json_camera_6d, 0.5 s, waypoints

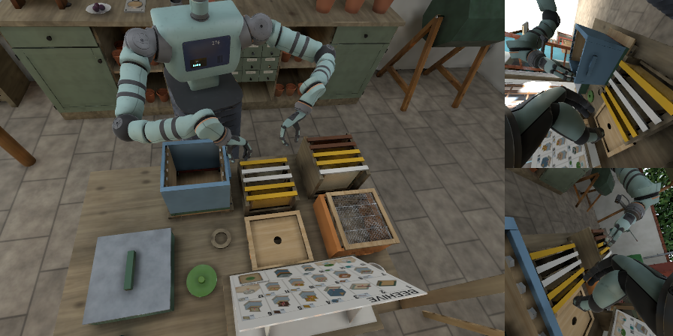R -48 -35 890, 5 76 65, 91 -31 29, 30, tips 12 17 105, 18 60 105, 4 60 106. L 149 -103 950, 15 88 45, 91 -30 29, 31, tips 13 -18 104, 18 -61 105, 4 -61 105. Base. Camera 985, 8 -56 -82
{"right": {"position": [-0.048, -0.035, 0.890], "rotation": [-0.415, -0.571, 0.709, 0.908, -0.307, 0.285], "gripper": 0.030, "thumb": [0.012, 0.017, 0.105], "index": [0.018, 0.060, 0.105], "middle": [0.004, 0.060, 0.106]}, "left": {"position": [0.149, -0.103, 0.950], "rotation": [-0.386, -0.370, 0.845, 0.911, -0.298, 0.286], "gripper": 0.031, "thumb": [0.013, -0.018, 0.104], "index": [0.018, -0.061, 0.105], "middle": [0.004, -0.061, 0.105]}, "base": [0.000, 0.000, 0.000]}

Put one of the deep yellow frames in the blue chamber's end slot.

{"right": {"position": [-0.043, -0.036, 0.891], "rotation": [-0.417, -0.570, 0.708, 0.908, -0.305, 0.289], "gripper": 0.031, "thumb": [0.013, 0.017, 0.105], "index": [0.017, 0.060, 0.105], "middle": [0.004, 0.061, 0.106]}, "left": {"position": [0.153, -0.103, 0.953], "rotation": [-0.390, -0.370, 0.843, 0.910, -0.297, 0.290], "gripper": 0.030, "thumb": [0.013, -0.017, 0.104], "index": [0.018, -0.061, 0.106], "middle": [0.004, -0.061, 0.105]}, "base": [0.000, 0.000, 0.000]}
